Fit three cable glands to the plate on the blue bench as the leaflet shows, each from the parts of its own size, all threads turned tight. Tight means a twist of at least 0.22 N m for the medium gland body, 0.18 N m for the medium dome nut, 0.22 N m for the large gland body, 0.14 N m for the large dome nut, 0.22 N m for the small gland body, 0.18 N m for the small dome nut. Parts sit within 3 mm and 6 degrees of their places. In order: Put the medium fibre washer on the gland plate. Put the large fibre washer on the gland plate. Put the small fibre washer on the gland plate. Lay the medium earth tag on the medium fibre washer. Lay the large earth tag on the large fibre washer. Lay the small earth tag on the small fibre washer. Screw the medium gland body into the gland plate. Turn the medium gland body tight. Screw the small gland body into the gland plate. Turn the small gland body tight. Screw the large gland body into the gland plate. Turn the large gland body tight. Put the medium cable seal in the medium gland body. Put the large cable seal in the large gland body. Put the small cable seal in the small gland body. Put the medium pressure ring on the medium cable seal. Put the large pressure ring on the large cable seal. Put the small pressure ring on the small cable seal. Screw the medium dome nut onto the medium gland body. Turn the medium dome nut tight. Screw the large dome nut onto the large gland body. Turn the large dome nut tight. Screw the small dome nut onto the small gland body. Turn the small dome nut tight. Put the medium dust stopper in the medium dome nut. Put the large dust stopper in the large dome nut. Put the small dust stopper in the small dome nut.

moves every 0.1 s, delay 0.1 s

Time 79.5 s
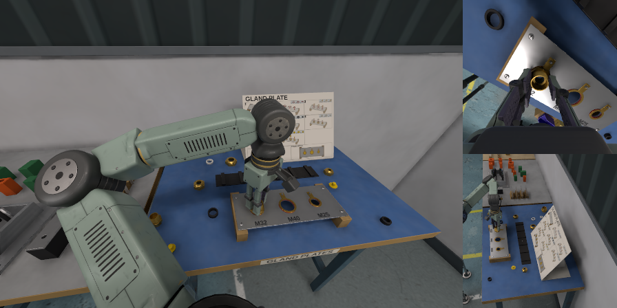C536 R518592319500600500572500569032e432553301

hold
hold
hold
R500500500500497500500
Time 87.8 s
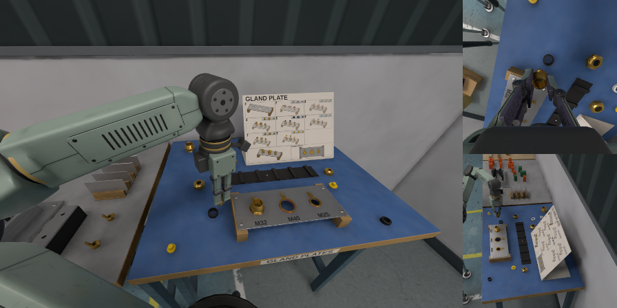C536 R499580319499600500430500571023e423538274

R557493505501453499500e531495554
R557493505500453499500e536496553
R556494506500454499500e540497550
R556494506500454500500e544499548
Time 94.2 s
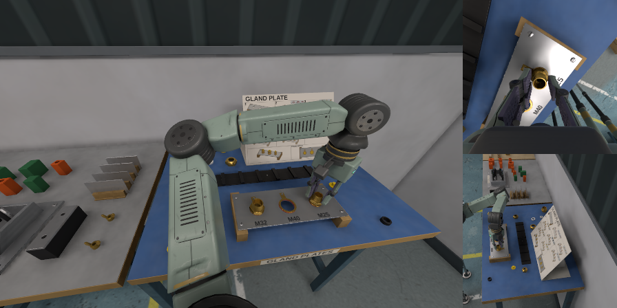C536 R563591325500600500574500433030e475547326

R500500500500442500500e498491495
R500500500500441500500e500502501
R500500500500442500500e499500500
R500500500500442500500e499501501
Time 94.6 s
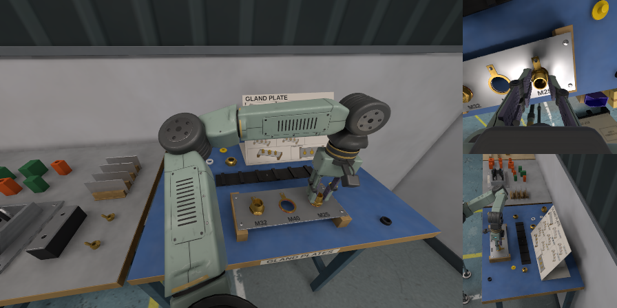C536 R563591325500600500600500510030e474545325

R500500500500443500500e500502501
R500500500500442500500e499500500
R500500500500442500500e499499499
R500499500500441500500e498495497
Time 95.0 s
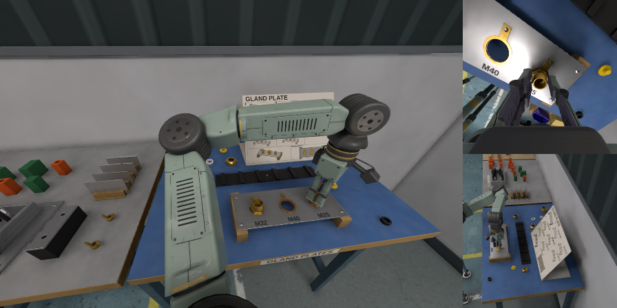C536 R563591325500600500560500580030e474545325

R500500500500442500500e499501500
R500500500500442500500e499500500
R500500500500442500500e500501501
R500500500500442500500e500501501
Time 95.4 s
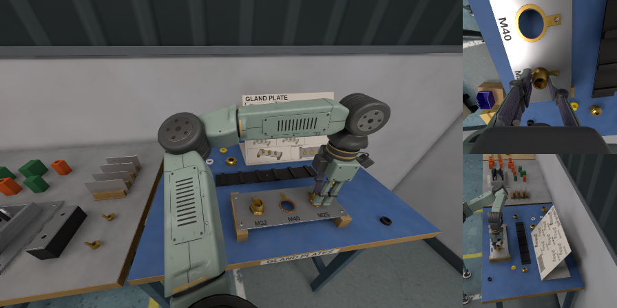C536 R563591325500600500482500598030e474545324

R500500500500442500500e499500500
R500500500500442500500e500502501
R500500500500441500500e499499499
R500500500500441500500e500501500
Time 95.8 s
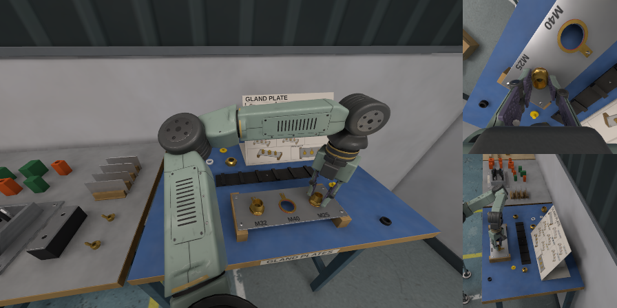C536 R563591325500600500415500553030e474545325

R500500500500442500500e500502501
R500500500500443500500e500500500
R500500500500441500500e500502501
R500500500500443500500e500496498
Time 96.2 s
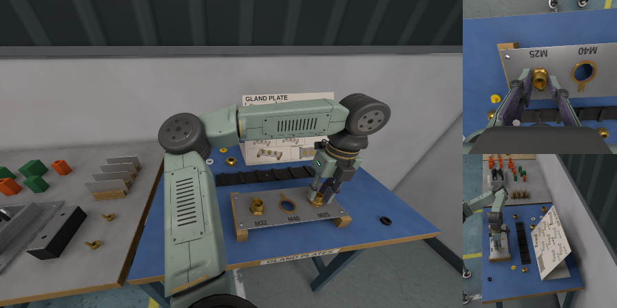C536 R563591325500600500404500473030e474545325

R500500500500442500500e499498499
R500500500500442500500e499493496
R500500500500447500500
R500500501500465500500
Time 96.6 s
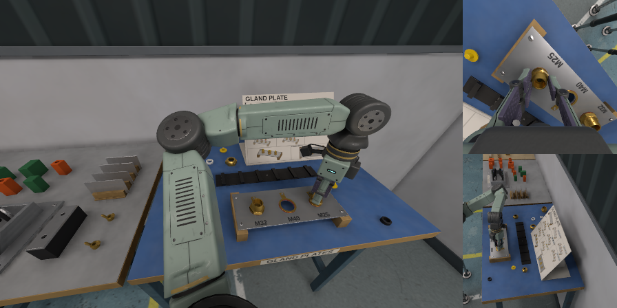C536 R563591325500600500453500411030e474542323

R500499500500486500500
hold
hold
R500500500500506500487
